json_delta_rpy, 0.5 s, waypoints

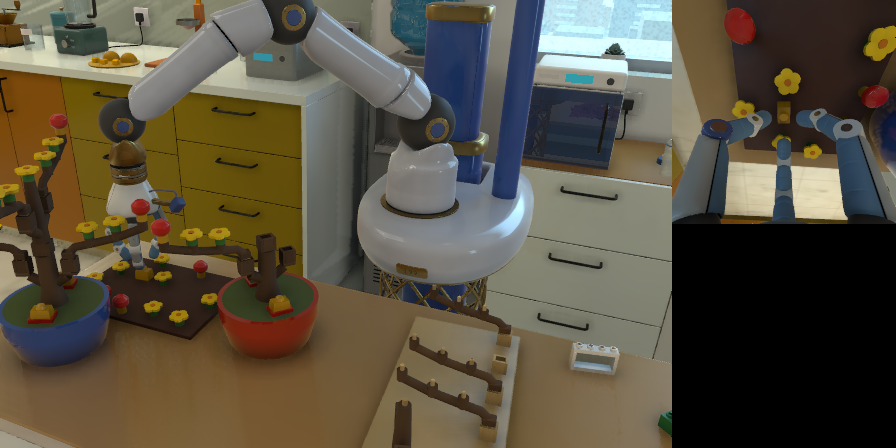R 423 -420 55, 0 -1 -100, 91 -42 0, 34, tips 0 -25 147, 22 12 146, -22 13 147. Base. Camera 1198 289 585, -84 -35 -42, -39 92 1

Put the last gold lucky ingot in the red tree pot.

{"arm": {"position": {"x": 0.2, "y": 0.5, "z": -25.0}, "index": {"index_x": -0.5, "index_y": 0.0, "index_z": 0.3}, "middle": {"middle_x": -0.1, "middle_y": 0.0, "middle_z": 0.0}}, "base": {"forward": 0.1, "left": 0.0, "turn_left": 0.0}}
